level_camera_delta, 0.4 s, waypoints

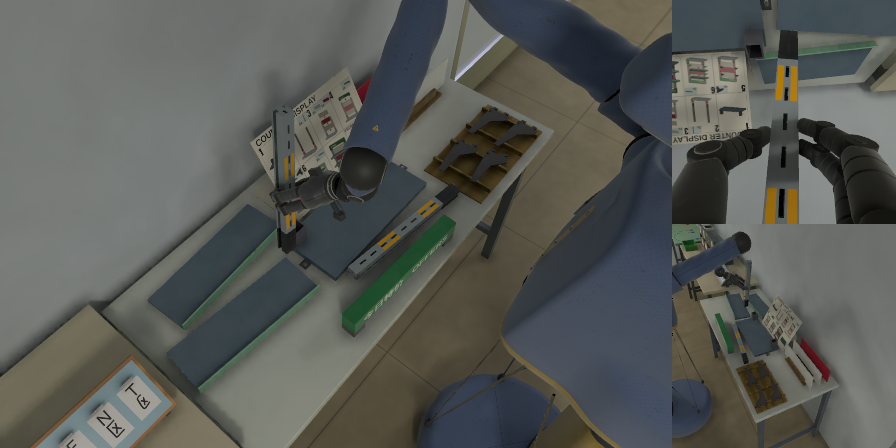R -120 1070 856, -62 65 44, -66 -14 -73, 28, tips 0 -26 176, 15 25 178, -15 25 178. Base. Camera 1399, -1 81 58, 100 1 0

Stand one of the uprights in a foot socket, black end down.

R506510528531495494486t500523491i500482493m500482493 B500500500
